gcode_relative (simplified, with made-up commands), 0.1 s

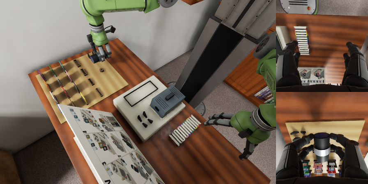R 511 -352 106, 0 -1 -100, 0 100 -1, 39, tips 19 -28 146, 18 27 145, -18 30 146, -18 -31 146. L 383 305 151, 0 0 -100, -1 100 0, 126, tips 18 74 147, 18 -74 147, -18 -74 147, -18 74 147. Base. Camera 745 186 623, -39 -39 -83, -78 62 8

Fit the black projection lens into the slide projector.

T1 G91 G1 X0.8 Y22.5 Z2.6 A0.0 B0.0 C0.0 S23.3
